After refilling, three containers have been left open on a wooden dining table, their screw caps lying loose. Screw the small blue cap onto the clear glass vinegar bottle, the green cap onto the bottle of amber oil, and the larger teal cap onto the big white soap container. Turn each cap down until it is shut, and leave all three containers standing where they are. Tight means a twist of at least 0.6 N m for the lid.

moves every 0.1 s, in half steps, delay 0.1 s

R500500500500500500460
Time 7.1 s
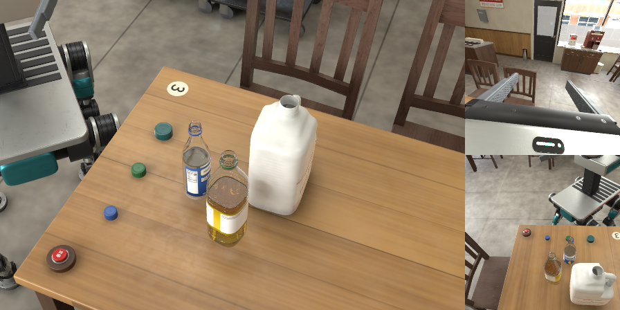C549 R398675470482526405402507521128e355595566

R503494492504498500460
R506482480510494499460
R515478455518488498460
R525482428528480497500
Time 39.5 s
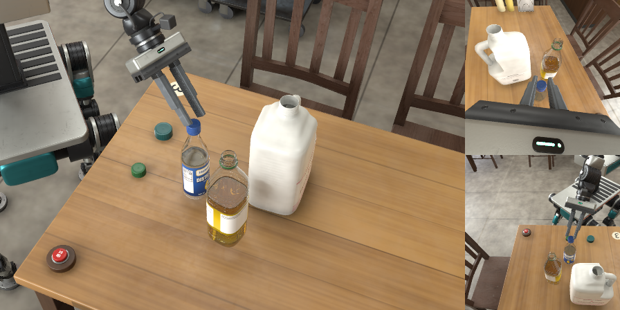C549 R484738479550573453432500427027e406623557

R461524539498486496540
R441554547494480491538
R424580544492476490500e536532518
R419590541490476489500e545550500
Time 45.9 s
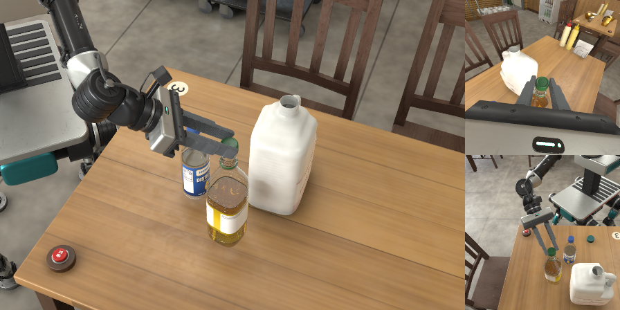C549 R503725451581557514517500401035e406658515

R498522499
R498524499
R498518499
R500512500
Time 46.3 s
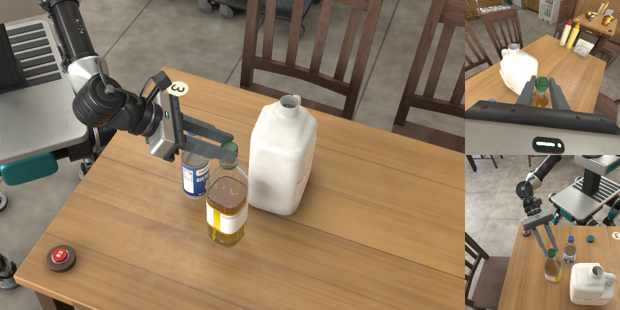C549 R503728450581557514517500401035e406660514

R502510501
R502512501
R500512500
hold
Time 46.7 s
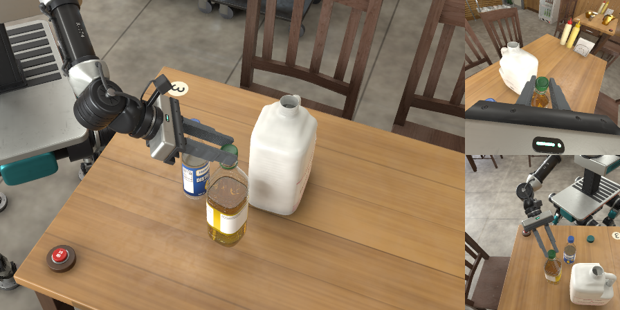C549 R503731451581557514517500401035e406661514

hold
hold
R500506500
R500512500
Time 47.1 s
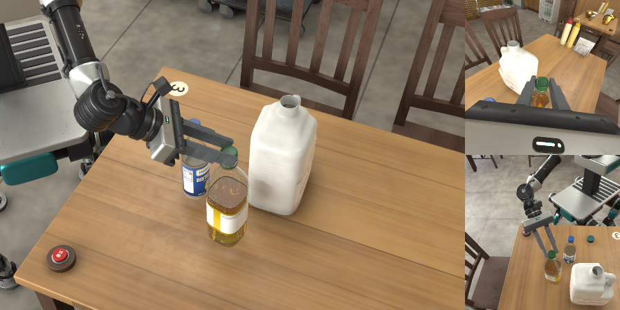C549 R503731450581557514517500401035e406661514

R500514500499500502500
R500510500499502502500
R501506498501516503500
R499506497502532501500
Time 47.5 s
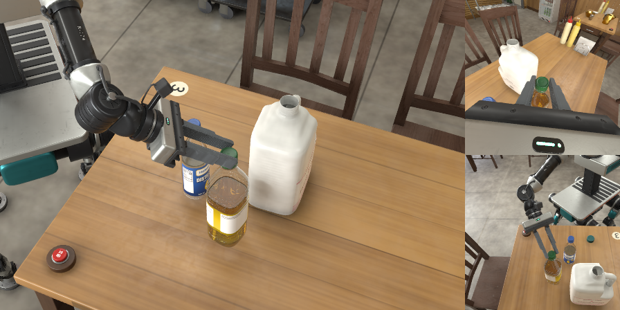C549 R503733450581557512515500401035e407661514

R499506497502544501500
R498508499500548500500
R498508496501548503500
R498508496501548503500
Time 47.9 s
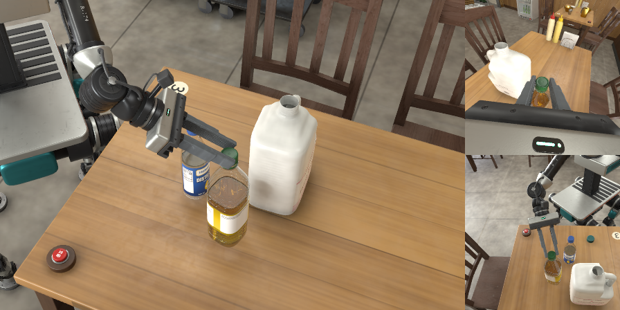C549 R504733450582556493492500400035e409652522

R498508496502550501500e520462565
R495508497502550501500
R497508498501550503500
R495508497501550503500
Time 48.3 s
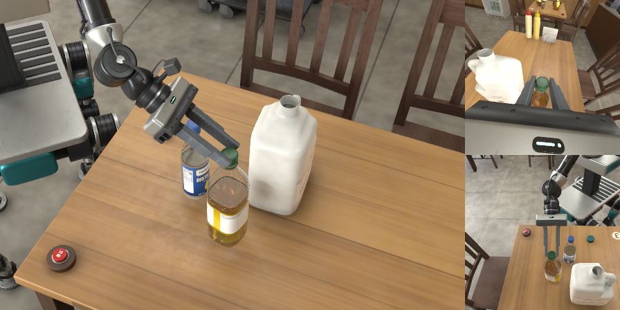C549 R504733450577557470464500407035e412644533

R494508498502550501500
R494508498502550501500
R494508498502550501500
R494508498502550501500
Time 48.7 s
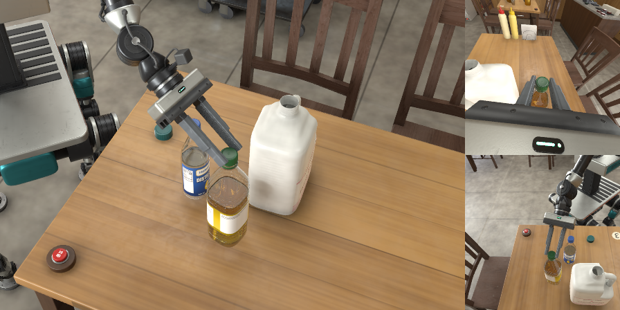C549 R503733449565556449439500421035e417642544

R496508500502550501500
R496508500502550501500
R496508500502550501500
R494508498502550501500
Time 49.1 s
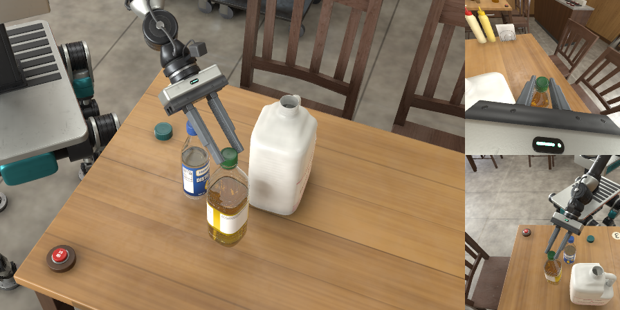C549 R503733449545557431417500445035e423648557

R496508500502550501500
R496508500502546501500
R497508501500532500500
hold
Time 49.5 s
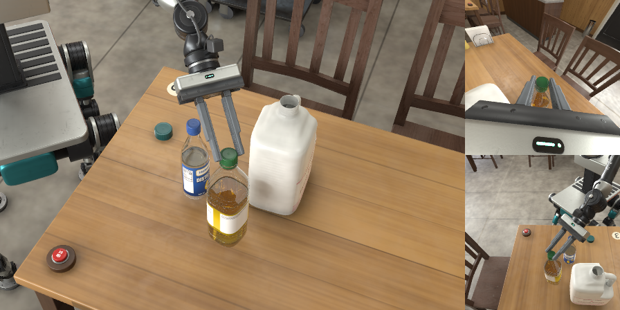C549 R502733448526557422405500468035e427655560

R496508500
hold
R497508501502502501500
hold
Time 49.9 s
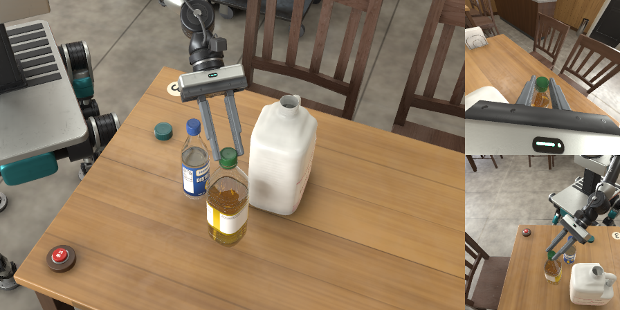C549 R502733448524556421404500470035e427656560

hold
hold
R498508499502500501515
hold
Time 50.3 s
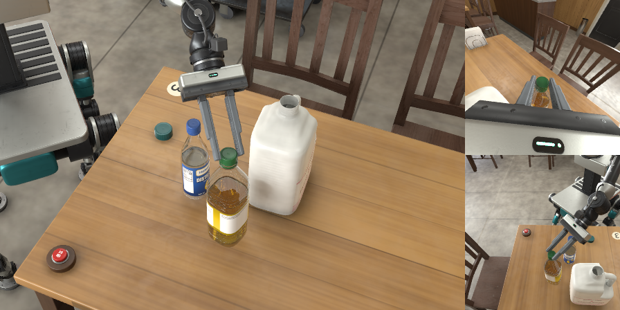C549 R502733449524556421404500471039e427656560

hold
hold
R500498500500498500500
R501496498500486500500
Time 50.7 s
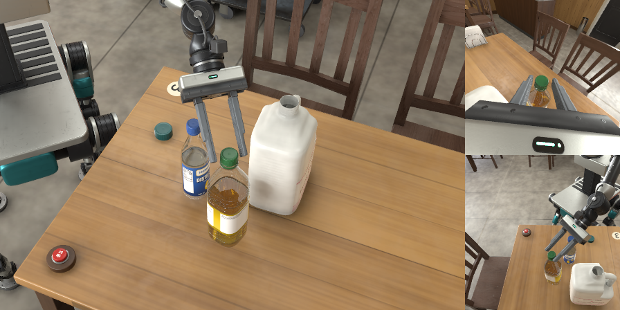C549 R502734448524557421404500471050e427656559

R503494499498470499500
R502494501498460499500
R503496502500454500500
R503500502500454500500
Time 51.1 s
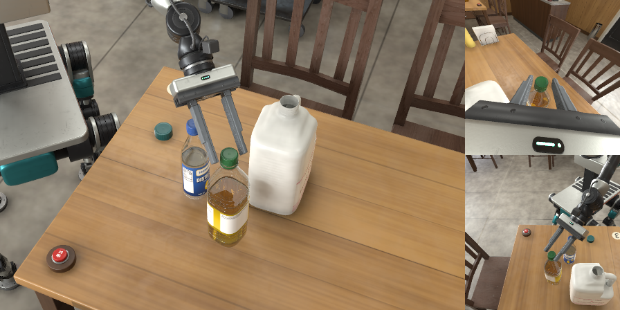C549 R502733449539556427412499452050e425650559

R502500501500454500500
R502502504500454500500
R502500504502454501500
R502500501503454499500
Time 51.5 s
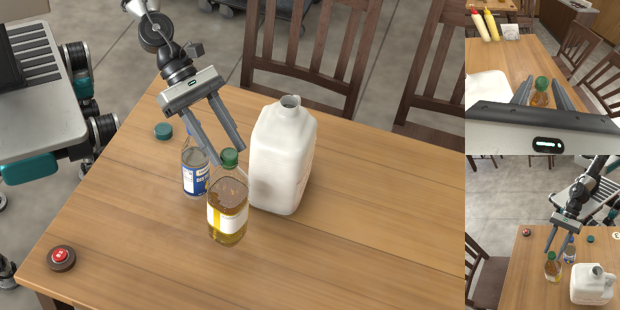C549 R503733449556556439426499432050e422646555

R502500501501454498500e461474420
R502500501501454498500
R502498501500454500500
R502498501500454500500
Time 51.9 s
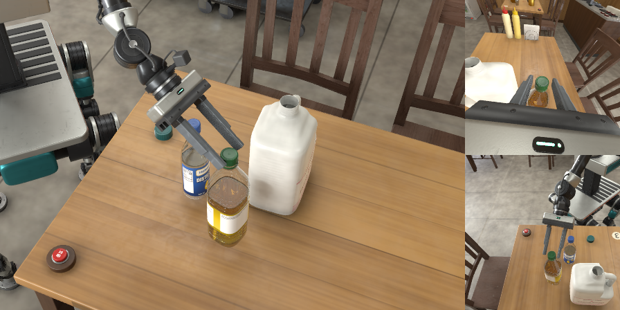C549 R503733449570556456447500415050e416642542

R502498504500454500500
R500502504502454501500
R501500503502454501500
R499502502502454501500
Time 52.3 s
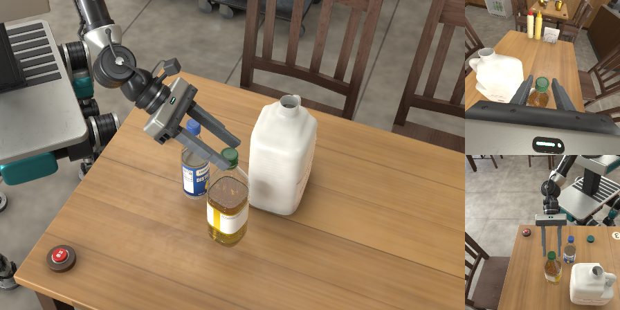C549 R504733450579557477473499404050e411643531

R501500503501454498500
R501500503501454498500
R499500502501456498500
R499500502500462500500
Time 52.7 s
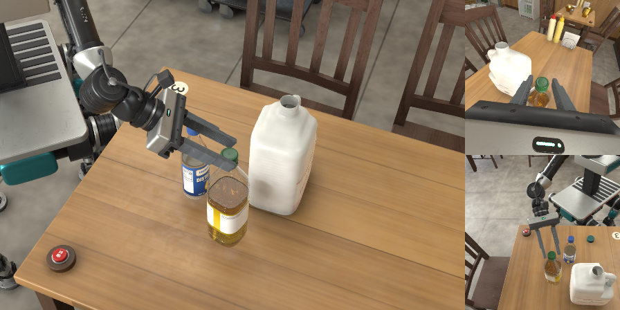C549 R504733450582557503503500400050e408654518

R498502503500470500500
R500500504500482500500
R499500502
hold
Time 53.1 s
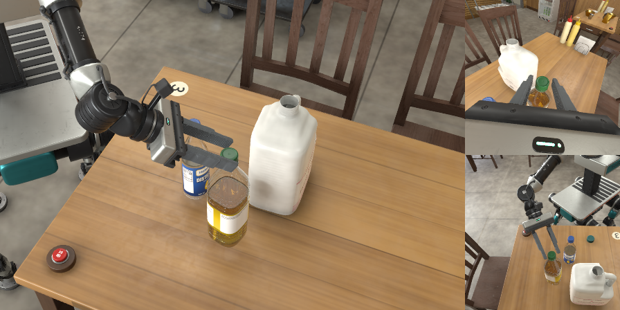C549 R503733451581557514517500401050e406661513

R500500500500500500460
R501500498500500500460
R500500500500500500462
R500500500
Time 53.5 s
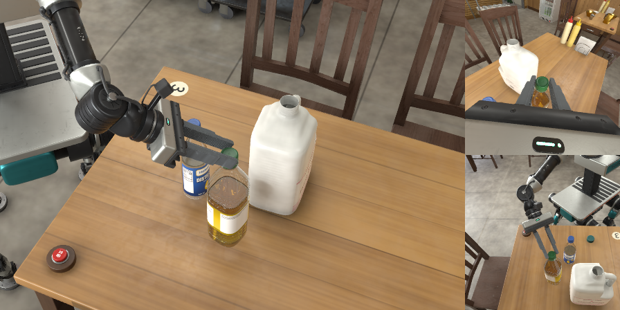C549 R503733450581557514517500401035e406662513

R500502500500502500500
R501504498500516500500
R501506498500532500500
R501508498499544502500
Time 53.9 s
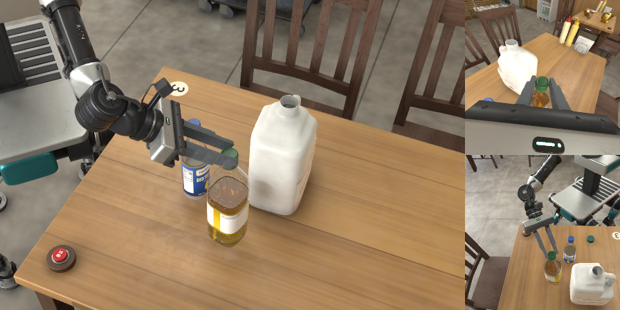C549 R503733450582557510512500401035e406661514

R499508497499548502500
R499508497500548500500
R498508496500548500500
R498508496501548503500e518462561
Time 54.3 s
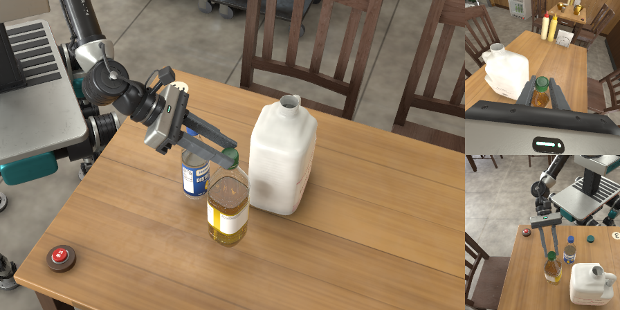C549 R504733450581556487484500401035e409648524

R498508496501548503500e521472563
R497508498501548503500
R497508498501550503500
R495510497502550501500
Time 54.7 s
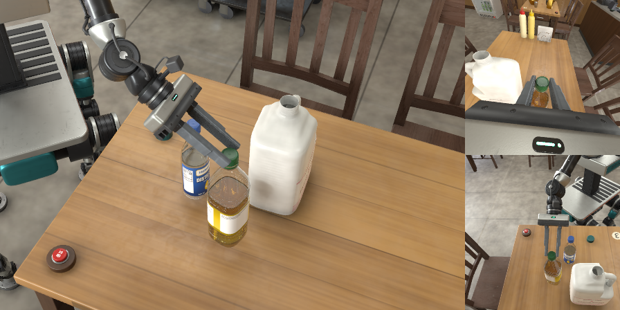C549 R503733449575557465457500410035e412642534

R495510497502550501500
R495510497501550503500
R497510498501550503500
R495510497501550503500
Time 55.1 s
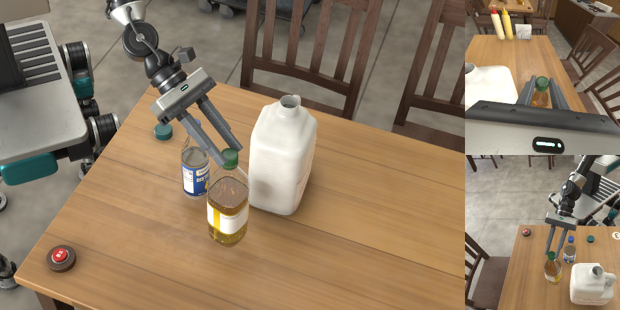C549 R503733449561557445433500426035e417642546

R494510498501550503500
R494510498502550501500
R494510498502550501500
R496510500501550503500
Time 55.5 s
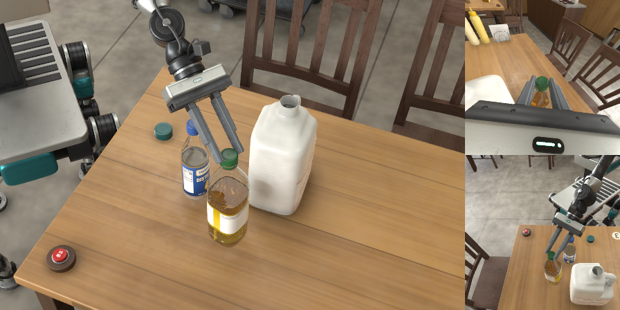C549 R503733449543557430415500448035e423648557

R496510500502546501500
R497510501502534501500
R496510500
R496510500502506501500
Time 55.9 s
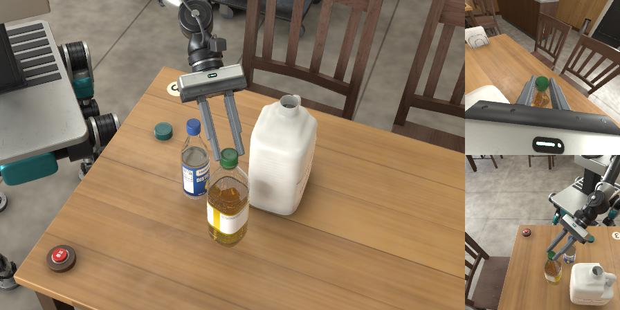C549 R502733449525557421405500470035e427656560

hold
hold
R498510499502500501515
hold
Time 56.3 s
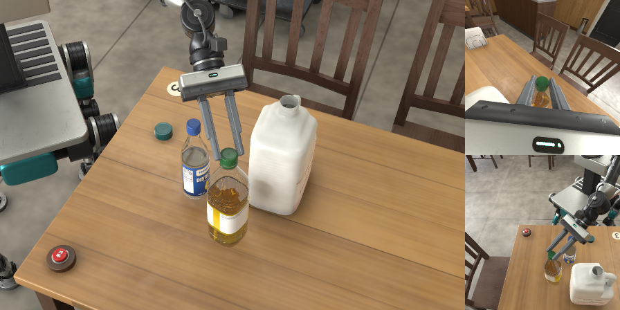C549 R502733449524556421404500471036e427657560

hold
hold
R501498498500498500500
R503496499500486500500
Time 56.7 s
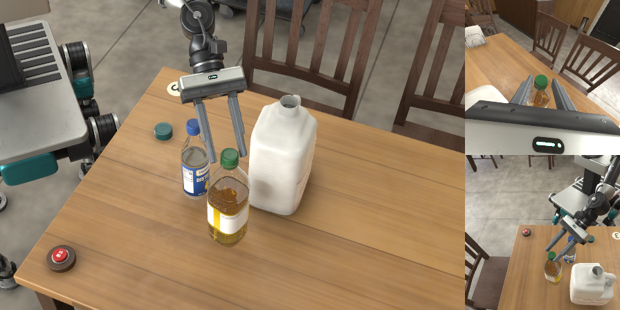C549 R502734449524557421404500471050e427657560

R503492499498470499500
R502494501498460499500
R502498501500454500500
R503500502500454500500
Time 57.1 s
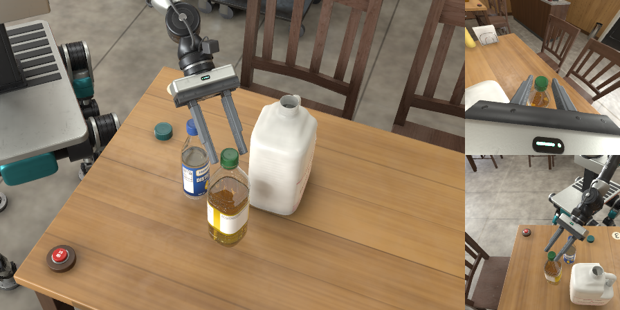C549 R502733449537556426411500455050e426653560

R502500501500454500500
R502500504500454500500e469460442
R503500502502454501500
R502498501500454500500
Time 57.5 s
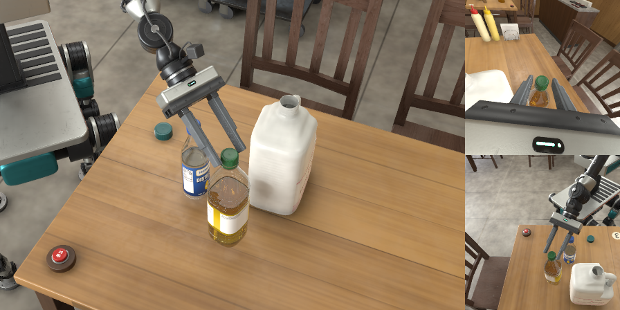C549 R503733449558556441429499430050e420644551

R503498502501454498500
R504500505501454498500
R503500502503454499500
R501500503502454501500e469506430
